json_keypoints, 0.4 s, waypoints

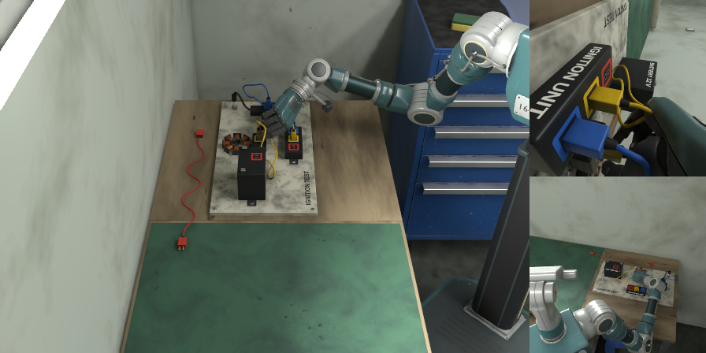R 367 -609 62, 60 -56 -57, 69 72 2, 12, tips 15 28 124, 15 65 125, 6 44 70, -10 40 63, -21 39 56. Base. Camera 1327 433 1096, -52 -56 -65, -73 69 -1
{"arm": {"points": [295.2, -541.7, 131.1, 356.3, -620.1, 62.1, 378.1, -597.3, 62.8], "thumb": [15.3, 28.1, 124.3], "index": [15.3, 65.4, 125.1], "middle": [6.5, 43.9, 69.6], "ring": [-9.9, 40.3, 62.9], "little": [-21.1, 39.3, 56.2]}, "base": [0.0, 0.0, 0.000]}

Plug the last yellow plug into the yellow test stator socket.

{"arm": {"points": [304.7, -550.0, 158.2, 359.3, -621.6, 77.1, 381.8, -596.9, 77.3], "thumb": [15.2, 26.7, 124.3], "index": [15.3, 65.8, 125.7], "middle": [6.4, 43.7, 73.6], "ring": [-9.9, 40.3, 65.6], "little": [-21.4, 39.3, 59.3]}}
